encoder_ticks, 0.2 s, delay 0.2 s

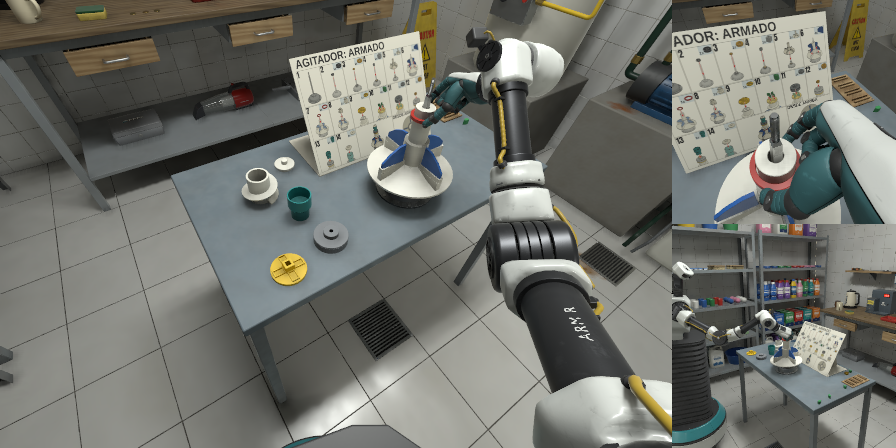R joints 61 33 67 43 -78 26, 690 -436 229, 24 52 -82, 91 -42 0, 36, tips 15 12 124, 15 80 125, 6 45 65, -10 41 57, -22 41 52. Torso joints 235. Base. Head -18 42. Camera 137 -30 607, 61 -23 -76, -31 -95 4
2748,2424,2807,2539,1161,2348,36,15,12,124,15,80,125,6,45,65,-10,41,57,-22,41,52,235,0,0,2048,1844,2527

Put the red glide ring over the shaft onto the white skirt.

2688,2420,2793,2556,1234,2324,21,15,19,124,16,72,124,6,45,65,-10,41,58,-21,41,52,235,0,0,2048,1844,2526
